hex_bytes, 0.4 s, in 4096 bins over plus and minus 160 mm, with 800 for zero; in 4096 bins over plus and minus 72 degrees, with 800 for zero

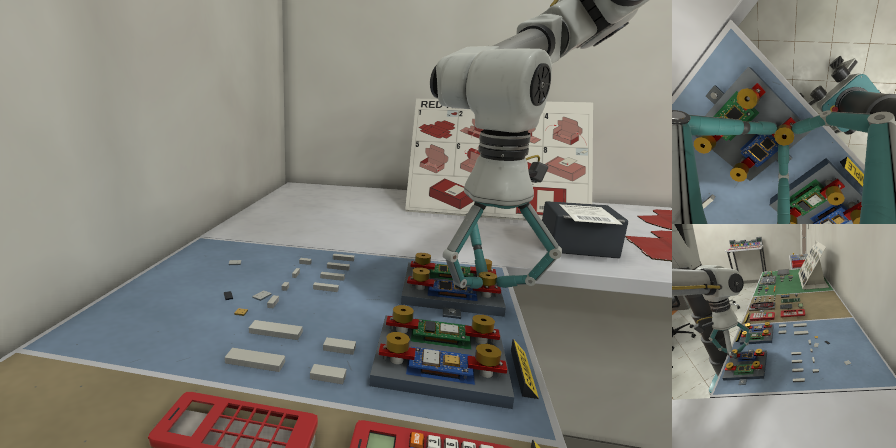R 217 285 580, 3 100 6, 5 6 -100, 23, tips 0 -17 167, 16 10 166, -16 9 167. Base. Camera 298, 0 30 95, 100 -2 0

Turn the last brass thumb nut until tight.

8038017EF7F97F62C7D548007E680080E8098017EF80B801800800800
